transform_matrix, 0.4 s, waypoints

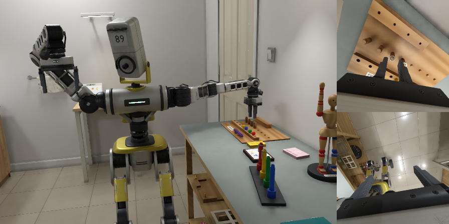R 282 -289 398, 0 0 -100, 0 -100 0, 110. L -212 707 78, 0 0 -100, 94 34 0, 29. Base. Camera 1418 -9 559, -96 11 -24, 13 99 -5
right matrix: 1.000 -0.002 0.001 0.282 -0.002 -1.000 0.000 -0.289 0.001 0.000 -1.000 0.398; gripper: 0.110
left matrix: -0.339 0.941 0.000 -0.212 0.941 0.339 -0.003 0.707 -0.002 -0.001 -1.000 0.078; gripper: 0.029
base: 0.000 0.000 0.000

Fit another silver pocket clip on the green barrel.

left matrix: -0.339 0.941 0.000 -0.214 0.941 0.339 -0.003 0.706 -0.002 -0.001 -1.000 0.052
